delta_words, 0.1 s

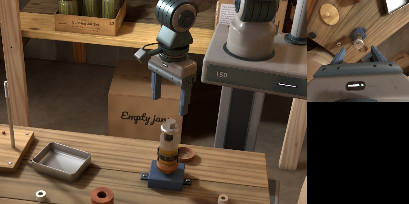R 69 632 1030, 0 100 0, -68 0 73, 80. Base. Camera 879, 3 52 85, 100 -5 0

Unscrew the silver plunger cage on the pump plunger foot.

R left 1 away 1 tipaway 0 B500500500
